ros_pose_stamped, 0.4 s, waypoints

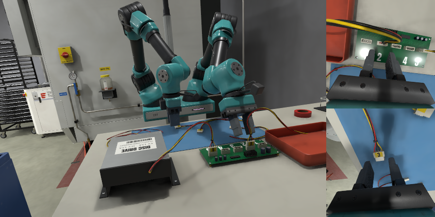R 610 -111 885, -1 -1 -100, 100 4 -1, 36. L 839 65 903, 52 0 -85, 1 -100 1, 27. Camera 1351 -213 1142, -96 8 -26, 11 99 -11
right_pose: {position: {x: 0.6102, y: -0.1110, z: 0.8850}, orientation: {x: -0.694, y: -0.720, z: 0.004, w: 0.000}}
right_gripper: {position: 0.0358}
left_pose: {position: {x: 0.8387, y: 0.0652, z: 0.9028}, orientation: {x: 0.962, y: 0.004, z: 0.271, w: 0.002}}
left_gripper: {position: 0.0273}

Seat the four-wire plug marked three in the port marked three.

right_pose: {position: {x: 0.6105, y: -0.1178, z: 0.8670}, orientation: {x: -0.696, y: -0.718, z: 0.002, w: 0.000}}
right_gripper: {position: 0.0288}
